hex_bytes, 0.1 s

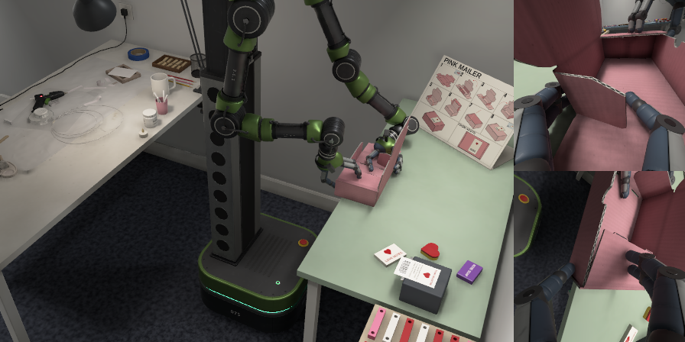R 304 1189 1522, 55 82 17, 83 -55 -3, 74, tips 0 -44 145, 12 45 147, -12 49 146. L 466 1231 1641, -22 22 -95, -95 18 26, 72, tips 0 45 145, 12 -43 147, -12 -45 147. Base. Camera 2052, 0 60 80, 100 0 0

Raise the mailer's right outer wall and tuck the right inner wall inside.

7F47C37E17F68216CE88280080080080080080080080080080080080080080080047E800800800800800800800800800800800800
